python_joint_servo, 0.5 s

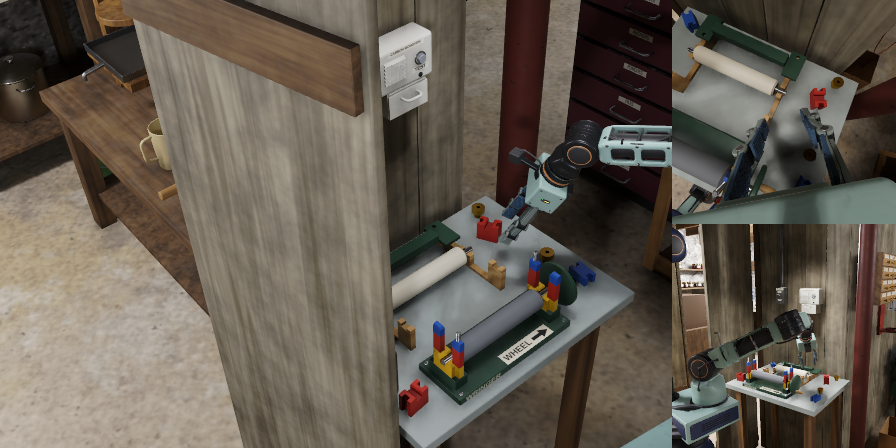R joints 62 63 84 102 -69 52 -11, 626 -25 906, 41 22 -88, 72 -67 17, 58. Torso joints 270. Base. Camera -433 871 2114, 69 -32 -65, -48 -87 -8
arm.servo_j([1.076, 1.102, 1.463, 1.778, -1.209, 0.900, -0.187])
arm.gripper.move(0.058)
torso.move(0.270)
base.move(0.000, 0.000, 0.000)

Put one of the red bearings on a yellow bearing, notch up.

arm.servo_j([0.947, 1.293, 1.371, 1.415, -1.167, 0.929, -0.236])
arm.gripper.move(0.061)
torso.move(0.271)
